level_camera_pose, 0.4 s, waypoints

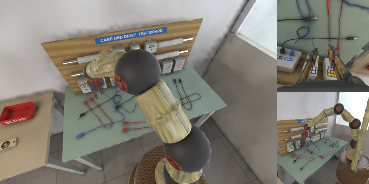R -281 699 529, -16 97 20, -77 1 -64, 36. Base. Head -19 52. Camera 1643, 0 79 62, 100 0 0
R430675382484597520423501436036 B500500500 E500500

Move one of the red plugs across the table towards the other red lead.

R409687388481596519430500429036
